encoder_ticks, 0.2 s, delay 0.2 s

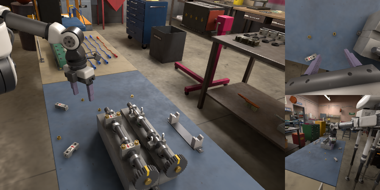R joints -104 103 96 141 88 72 122, 509 169 101, 7 -1 -100, 37 -93 4, 74. Torso joints 629. Base. Camera 272 -499 530, 53 67 -52, 80 -59 6
867,3224,3139,3652,3047,2871,3431,74,629,0,0,2048

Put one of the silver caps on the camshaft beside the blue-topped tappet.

740,3217,3219,3612,3084,2860,3516,74,629,0,0,2048
